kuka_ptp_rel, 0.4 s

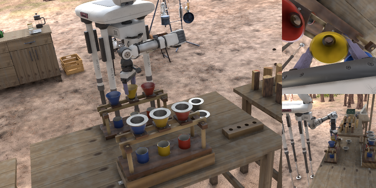R joints -28 107 80 124 -109 -88 -131, 544 -235 249, 0 0 -100, 54 -84 0, 88. Torso joints 660. Base. Camera 1988 -958 1010, -79 43 -45, 53 84 -12

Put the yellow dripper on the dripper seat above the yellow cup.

PTP_REL {A1 -0.38, A2 -0.21, A3 0.18, A4 0.65, A5 0.30, A6 0.24, A7 -0.19}
GRIP(84.0)
